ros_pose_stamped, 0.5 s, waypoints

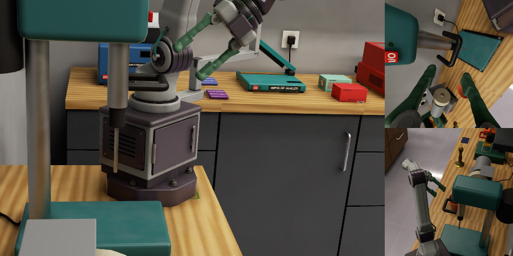R 225 -175 395, -50 -54 -68, 45 51 -74, 55. Camera 844 -1050 615, -54 78 -32, 81 59 7
pose: {position: {x: 0.2252, y: -0.1749, z: 0.3948}, orientation: {x: -0.328, y: -0.855, z: 0.373, w: 0.149}}
gripper: {position: 0.0549}

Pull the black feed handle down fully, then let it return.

pose: {position: {x: 0.2025, y: -0.1605, z: 0.3848}, orientation: {x: -0.336, y: -0.849, z: 0.377, w: 0.155}}
